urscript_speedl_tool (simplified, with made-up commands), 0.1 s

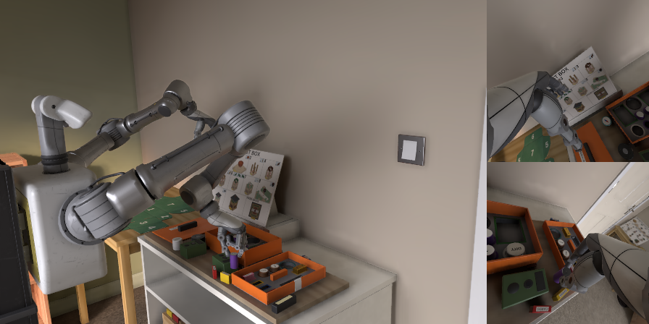R -53 560 1244, 0 100 1, 98 0 -19, 8, tips 16 33 134, 16 68 136, 7 47 74, -11 44 65. L -146 277 1597, 0 100 0, -79 0 -61, 104, tips 9 10 133, 25 -112 135, 6 -113 135, -11 -113 131. Base. Camera 665, -1 21 98, 100 4 0

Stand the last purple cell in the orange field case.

right: speedl(in_tool([0.154, -0.057, -0.099, 0.00, 0.00, 0.17]), a=5)
right: rq_move(255)
right: set_thumb([0.000, 0.000, 0.000])
right: set_index([0.000, 0.000, 0.000])
right: set_middle([0.000, 0.000, -0.009])
right: set_ring([0.000, 0.000, 0.000])
left: speedl(in_tool([0.005, 0.003, -0.002, 0.00, 0.00, 0.00]), a=5)
left: rq_move(0)
left: set_thumb([0.000, 0.000, 0.000])
left: set_index([0.000, 0.000, 0.000])
left: set_middle([0.000, 0.000, 0.000])
left: set_ring([0.000, 0.000, 0.000])
set_base([0.000, 0.000, 0.00])
